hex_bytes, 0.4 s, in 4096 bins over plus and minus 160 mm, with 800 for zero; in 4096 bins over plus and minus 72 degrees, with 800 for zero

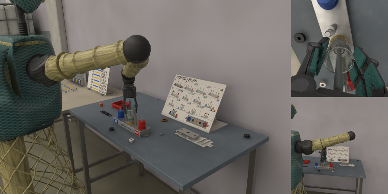R -115 549 1495, -1 100 -1, 99 1 13, 51. Base. Camera 668, -1 30 95, 100 4 0

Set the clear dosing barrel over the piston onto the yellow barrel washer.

7F88027FE800800800684800800800
